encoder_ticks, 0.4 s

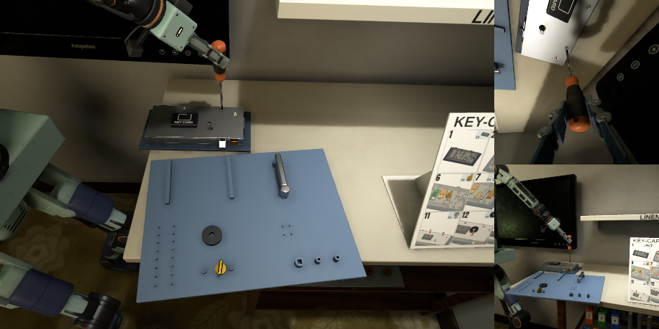R joints -11 9 31 129 42 1 129, 422 364 219, 45 50 -74, -75 66 -1, 32. Torso joints 309. Base. Camera 582 -216 613, -7 59 -81, 99 16 3
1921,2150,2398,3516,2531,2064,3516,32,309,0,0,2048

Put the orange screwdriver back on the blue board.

1637,2137,2119,3519,2523,2062,3589,0,309,0,0,2048
